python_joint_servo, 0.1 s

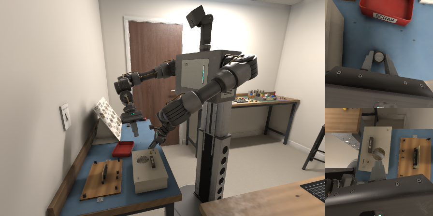R joints 74 27 -86 101 -56 -4 -110, 501 -24 182, 2 57 -82, 100 -4 0, 0. L joints 63 -10 -118 96 -52 -62 -28, 374 -108 16, 49 -30 -82, -53 -85 -1, 31. Torso joints 886. Base. Camera 762 637 518, -52 -81 -27, -84 54 0
right.servo_j([1.288, 0.469, -1.493, 1.770, -0.978, -0.073, -1.914])
right.gripper.move(0.000)
left.servo_j([1.091, -0.167, -2.062, 1.679, -0.911, -1.090, -0.489])
left.gripper.move(0.031)
torso.move(0.886)
base.move(0.000, 0.000, 0.000)

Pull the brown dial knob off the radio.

right.servo_j([1.287, 0.472, -1.493, 1.769, -0.977, -0.071, -1.917])
left.servo_j([1.091, -0.170, -2.069, 1.670, -0.899, -1.086, -0.496])
left.gripper.move(0.044)
